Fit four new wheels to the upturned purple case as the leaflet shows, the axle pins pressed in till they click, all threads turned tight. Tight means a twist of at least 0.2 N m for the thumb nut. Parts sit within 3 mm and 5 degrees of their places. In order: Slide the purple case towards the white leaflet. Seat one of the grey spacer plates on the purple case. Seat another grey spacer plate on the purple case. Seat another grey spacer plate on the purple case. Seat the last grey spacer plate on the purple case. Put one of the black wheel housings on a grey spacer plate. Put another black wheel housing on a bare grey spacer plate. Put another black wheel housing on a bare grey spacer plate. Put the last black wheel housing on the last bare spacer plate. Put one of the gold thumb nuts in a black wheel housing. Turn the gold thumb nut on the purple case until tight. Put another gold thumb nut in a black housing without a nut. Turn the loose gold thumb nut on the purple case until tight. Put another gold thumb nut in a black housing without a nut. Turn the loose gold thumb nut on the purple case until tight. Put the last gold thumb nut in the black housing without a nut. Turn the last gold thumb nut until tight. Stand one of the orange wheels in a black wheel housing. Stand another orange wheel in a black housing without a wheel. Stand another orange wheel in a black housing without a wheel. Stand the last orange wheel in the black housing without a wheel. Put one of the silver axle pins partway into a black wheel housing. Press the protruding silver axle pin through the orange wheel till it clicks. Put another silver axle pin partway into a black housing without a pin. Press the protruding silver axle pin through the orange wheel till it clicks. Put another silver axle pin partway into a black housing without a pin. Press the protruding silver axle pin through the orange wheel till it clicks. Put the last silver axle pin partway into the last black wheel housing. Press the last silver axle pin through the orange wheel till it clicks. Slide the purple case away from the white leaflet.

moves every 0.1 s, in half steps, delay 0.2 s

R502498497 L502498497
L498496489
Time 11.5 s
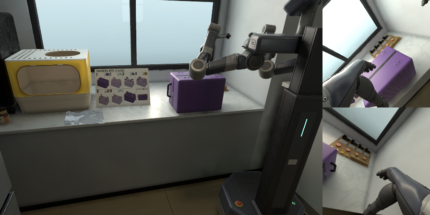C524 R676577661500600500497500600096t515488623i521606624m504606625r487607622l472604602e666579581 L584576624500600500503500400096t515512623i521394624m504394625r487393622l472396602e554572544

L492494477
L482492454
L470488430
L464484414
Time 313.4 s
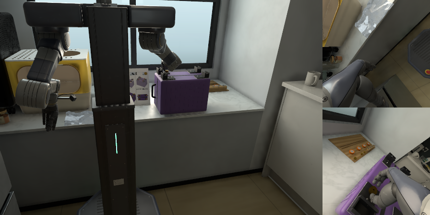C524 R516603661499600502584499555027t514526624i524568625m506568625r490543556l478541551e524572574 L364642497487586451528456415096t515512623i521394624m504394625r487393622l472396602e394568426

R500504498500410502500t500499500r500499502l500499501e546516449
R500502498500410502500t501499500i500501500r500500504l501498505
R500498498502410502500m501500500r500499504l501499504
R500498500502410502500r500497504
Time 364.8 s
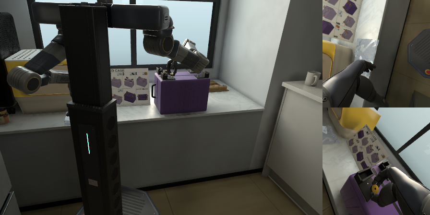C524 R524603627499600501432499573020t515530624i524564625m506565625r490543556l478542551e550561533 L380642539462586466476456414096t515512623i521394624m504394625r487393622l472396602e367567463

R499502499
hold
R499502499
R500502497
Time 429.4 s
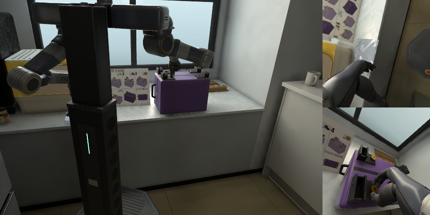C524 R524605627500600501526499597018t514530624i524562625m506563624r490540562l479539556e555554532 L380642538462586466476456414096t515512623i521394624m504394625r487393622l472396602e367568463

R500502500500546500500i498486495l500500498
R500504500500544500500t506531487i499487495m500485493r500501497
R500502500500536500500t505529488i499488495m500486494l500501498
R499502499500524500500t506527490i498490497m500487495
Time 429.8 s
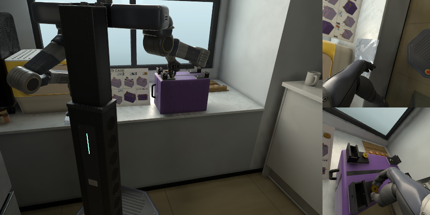C524 R524605628501600501559499581018t513530624i524562625m506563625r490540559l479540553e550554538 L380642538462586466476456414096t515512623i521394624m504394625r487393622l472396602e367568463

R499502499500512500500t506526490i498491497m499488495r499501499l500501499
Rt506525491r499501499l500501499
Rt506524492
Rt506523492i498491497m500488495r500501499
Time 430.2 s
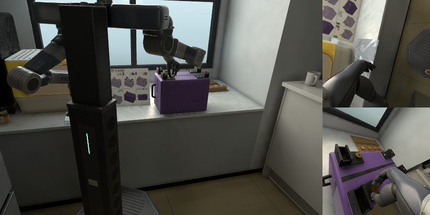C524 R524605628501600501567499574018t513530624i524562625m506563625r490541557l479541551e547554540 L380642539462586466476456414096t515512623i521394624m504394625r487393622l472396602e367568463

Rt504518495i498493498m500491497
Rt501506498i500498499m500497499
R500500500500498500500t500499500i500501500m500501500r500499500
R500498500500494500500t500498500i500502500m500502500
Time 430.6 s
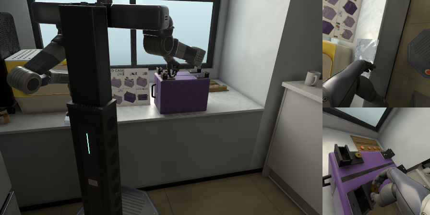C524 R524605628501600501567499574019t513529624i524562625m506563625r490542556l478541551e547554540 L380642539462586466476456414096t515512623i521394624m504394625r487393622l472396602e367568463

R499496499500488500500t500498500i500503500m500503500
R500496497500468500500t500497500i500504500m500504500e522494483
R500498497500448500500i500502500
R501496496500434500500t501498500i500501500r500500502l500499501
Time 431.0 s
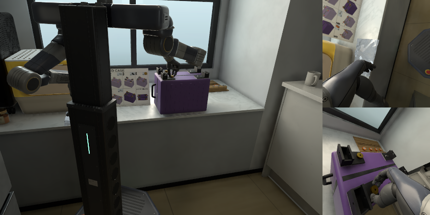C524 R524605628501600501557499582026t513526624i524566625m506567625r490541556l478541551e550554538 L380642539462586466476456414096t515512623i521394624m504394625r487393622l472396602e367568463

R501496496501430501500i500501500r500500504l500498505e533496463
R500498497501442501500t502500500r500499503l500499504
R501498499501460501500i500502500r500499506
R499498499501480501500l501500502
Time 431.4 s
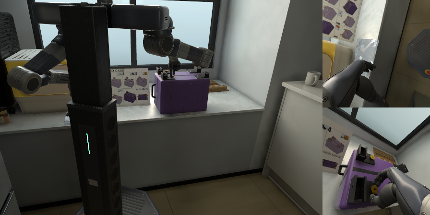C524 R524605628501600501513499599029t514524624i524567625m506569625r490541560l478540555e556553531 L380642538462586466476456414096t515512623i521394624m504394625r487393622l472396602e367568463

Rr500500504
Rr500500502l500500502
R501498499500500500500r500500502l500500502
hold
Rl500500502
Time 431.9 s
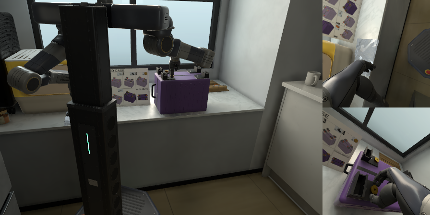C524 R524605628500600501504499600030t515524624i524569625m506569625r490540565l478540557e557553529 L380642539462586466476456414096t515512623i521394624m504394625r487393622l472396602e367568463

Rt500504500i500498500m500496500
Ri500497500
R499500496t500504500i500497501m500495500
R500502497500502500500t500499500i500497501m500496500
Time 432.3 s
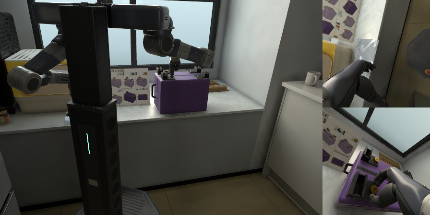C524 R524605628500600501504499600026t515526624i524568625m506567625r490540566l478540559e557553529 L380642539462586466476456414096t515512623i521394624m504394625r487393622l472396602e367568463

R500504497500504500500i500496500m501500500
R500504497499510499500t501505499i499498499m500498499
R500502497500516500500t501515496i499495498m500494497r500500498l501500498
R499500499500526500500t502517495i499493498m499492497r500500497
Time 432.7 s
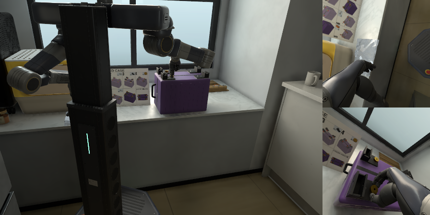C524 R524605628500600501507499600023t515526624i524564625m506564625r490540566l478540559e557554530 L380642539462586466476456414096t515512623i521394624m504394625r487393622l472396602e367568463

R499500499500534500500t502519494i499491497m499491496r500500497l501501497
R499500499500540500500t503522493i498490497m499489496r500500497
R500500500500544500500t504523492i498489496m500488495r500500497l500500498e481494526
R500500500499546499500t505525491r500500497l500500498
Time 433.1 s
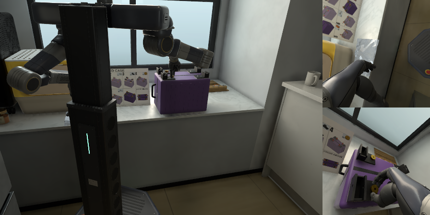C524 R524605627500600501528499596019t513530623i524563625m506563624r490540563l479540556e554555532 L380642538462586466476456414096t515512623i521394624m504394625r487393622l472396602e367568463

R500500500499544499500t506528489i498487496m500486494r500500497l500500498
R500500500500536500500t507532487i498486495m499484493r500501497l500501498
R499500499501524499500t508534486i497485495m499483493l500501498
R500500497500512500500i497486495r500501498l500501498
